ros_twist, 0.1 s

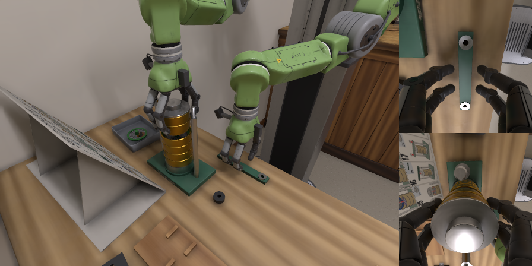R 591 -19 175, 0 0 -100, -100 -10 0, 67, tips 19 -43 147, 18 40 146, -18 39 146, -18 -42 146. L 459 92 33, 0 0 -100, -100 -9 0, 35, tips 19 25 147, 18 -25 147, -18 -25 147, -18 25 147. Camera 830 355 464, -51 -61 -60, -75 66 -3

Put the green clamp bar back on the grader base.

right_twist: {linear: {x: 0.000, y: 0.000, z: -0.027}, angular: {x: 0.00, y: 0.00, z: 0.00}}
right_gripper: {position: 0.053}
right_thumb: {thumb_x: 0.000, thumb_y: 0.000, thumb_z: 0.000}
right_index: {index_x: 0.000, index_y: 0.000, index_z: 0.000}
right_middle: {middle_x: 0.000, middle_y: 0.000, middle_z: 0.000}
right_ring: {ring_x: 0.000, ring_y: 0.000, ring_z: 0.000}
left_twist: {linear: {x: -0.005, y: 0.021, z: -0.025}, angular: {x: 0.00, y: 0.00, z: 0.00}}
left_gripper: {position: 0.035}
left_thumb: {thumb_x: 0.000, thumb_y: 0.000, thumb_z: 0.000}
left_index: {index_x: 0.000, index_y: 0.000, index_z: 0.000}
left_middle: {middle_x: 0.000, middle_y: 0.000, middle_z: 0.000}
left_ring: {ring_x: 0.000, ring_y: 0.000, ring_z: 0.000}
